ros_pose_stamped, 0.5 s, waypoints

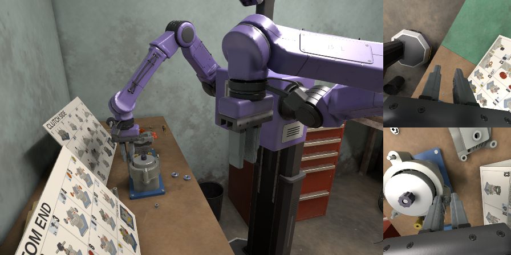R 515 -180 123, 0 0 -100, 92 -39 0, 18. L 421 330 317, 0 0 -100, 100 7 0, 26. Base. Camera 718 639 534, -48 -81 -34, -86 51 -1
right_pose: {position: {x: 0.5148, y: -0.1799, z: 0.1231}, orientation: {x: -0.833, y: -0.554, z: 0.002, w: 0.000}}
right_gripper: {position: 0.0176}
left_pose: {position: {x: 0.4206, y: 0.3296, z: 0.3174}, orientation: {x: -0.680, y: -0.733, z: 0.000, w: 0.000}}
left_gripper: {position: 0.0256}
base: {forward: 0.0000, left: 0.0000, turn_left: 0.000}

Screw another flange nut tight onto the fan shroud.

right_pose: {position: {x: 0.4981, y: -0.2284, z: 0.1500}, orientation: {x: -0.724, y: -0.690, z: 0.002, w: 0.000}}
right_gripper: {position: 0.0236}
left_pose: {position: {x: 0.4207, y: 0.3294, z: 0.3174}, orientation: {x: -0.680, y: -0.733, z: 0.000, w: 0.000}}
